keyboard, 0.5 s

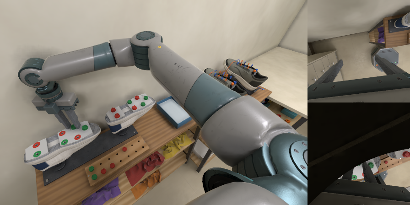R -345 478 356, 0 100 0, 100 0 2, 30. L -648 359 -65, 0 100 0, 83 0 55, 128. Base. Head -33 44. Camera 655, 0 69 72, 100 0 0

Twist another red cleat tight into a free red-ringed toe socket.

R> d23 r25 s11 q7
